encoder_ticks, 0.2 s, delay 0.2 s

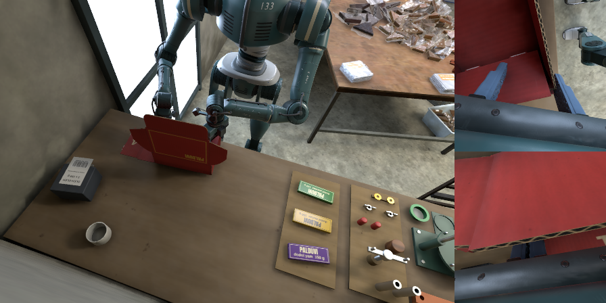R joints 10 27 -28 101 17 -69 24, 478 -212 18, 48 5 -87, -12 99 0, 2. L joints 42 10 -68 92 42 -100 137, 380 -3 58, 0 2 -100, -93 36 1, 68. Torso joints 485. Base. Camera 951 214 878, -54 -15 -83, -36 93 6
2156,2360,1734,3193,2243,1262,2324,2,2520,2161,1275,3096,2524,906,3609,68,485,0,0,2048

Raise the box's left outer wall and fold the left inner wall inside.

2155,2355,1728,3169,2241,1280,2319,0,2520,2160,1277,3091,2525,906,3610,66,484,0,0,2048
